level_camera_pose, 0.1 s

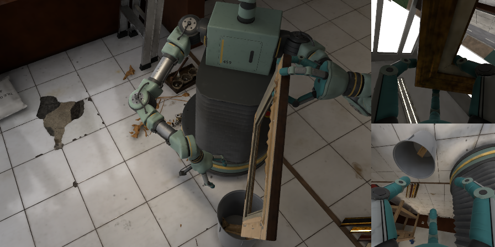R 96 1209 640, 45 89 4, 9 -9 99, 98, tips 0 -60 147, 48 28 147, -48 28 147. L 229 576 572, -98 -3 19, -12 86 -49, 76, tips 0 51 146, 34 -23 146, -43 -16 146. Camera 1713, -1 81 59, 100 1 0
R524802410545589504509491599098t500500500i500500500m500500500 L557644393402497519488586451076t500500500i500500500m500500500

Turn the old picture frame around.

R512790414556583509510483598106t500498499i504502499m496503499 L554647387401497516491593464061t500460488i460527477m550520476
